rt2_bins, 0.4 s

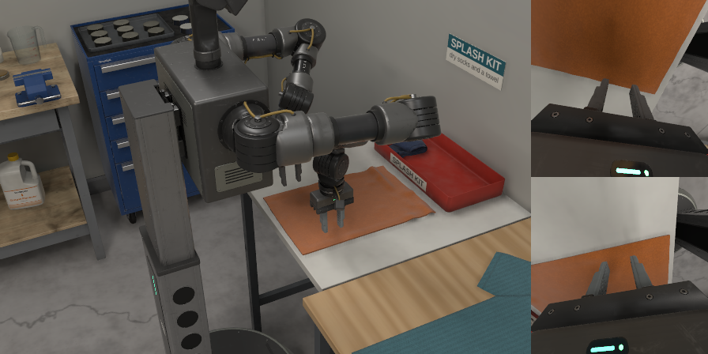R 322 -126 902, 4 0 -100, -100 0 -4, 38. L 313 133 902, 5 0 -100, -100 0 -5, 38. Base. Camera -326 -1337 1990, 29 78 -56, 92 -38 -5

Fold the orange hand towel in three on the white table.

0 74 127 118 128 132 128 167 80 129 118 128 136 128 166 128 128 128
